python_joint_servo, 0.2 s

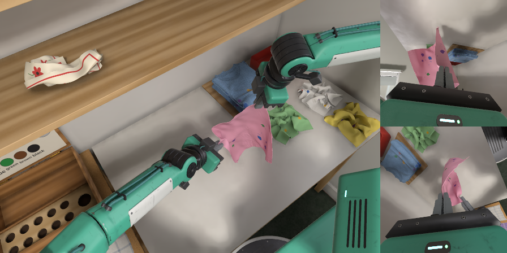R joints 148 34 -110 111 126 -82 5, 463 -114 353, 24 4 -97, -87 44 -20, 2. L joints 141 38 -131 128 133 -12 -24, 475 16 226, 24 -77 -59, 97 22 11, 2. Torso joints 474. Base. Camera 134 279 938, 52 -26 -81, -53 -84 -7
right.servo_j([2.575, 0.601, -1.916, 1.938, 2.197, -1.440, 0.088])
right.gripper.move(0.002)
left.servo_j([2.453, 0.670, -2.292, 2.241, 2.321, -0.202, -0.418])
left.gripper.move(0.002)
torso.move(0.474)
base.move(0.000, 0.000, 0.000)

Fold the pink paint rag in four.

right.servo_j([2.542, 0.624, -1.905, 1.981, 2.145, -1.323, 0.013])
left.servo_j([2.476, 0.743, -2.258, 2.226, 2.232, -0.376, -0.402])
left.gripper.move(0.000)
torso.move(0.473)
